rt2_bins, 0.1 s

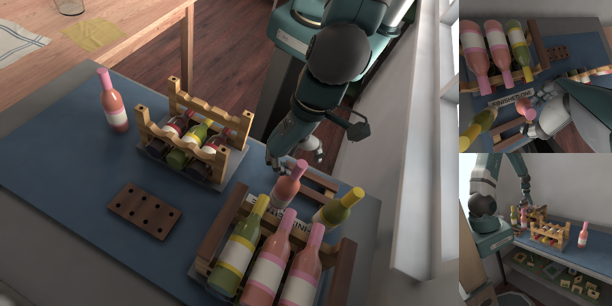R 467 209 1016, -39 45 -80, 53 -60 -60, 48, tips 15 15 124, 24 79 126, 6 78 125. Base. Camera 815 226 1427, -53 -27 -81, -61 78 13

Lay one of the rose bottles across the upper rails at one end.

0 127 128 122 128 128 130 126 128 128 128 128 128 128 128 128 128 128 128 128
